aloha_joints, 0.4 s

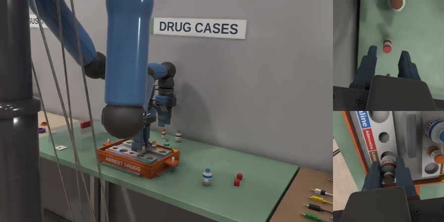R joints -33 -17 123 0 -106 -62, 286 -81 85, 0 0 -100, 100 10 -1, 24. L joints -17 31 61 0 -92 -67, 592 57 72, 0 0 -100, -100 -10 1, 36. Torso joints 752. Base. Camera -490 -747 449, 78 58 -23, 60 -80 5
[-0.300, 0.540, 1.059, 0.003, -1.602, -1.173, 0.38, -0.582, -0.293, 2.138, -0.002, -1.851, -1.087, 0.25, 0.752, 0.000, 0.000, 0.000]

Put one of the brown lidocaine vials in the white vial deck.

[-0.298, 0.546, 1.046, 0.000, -1.590, -1.175, 0.38, -0.584, -0.293, 2.128, 0.001, -1.839, -1.085, 0.19, 0.752, 0.000, 0.000, 0.000]
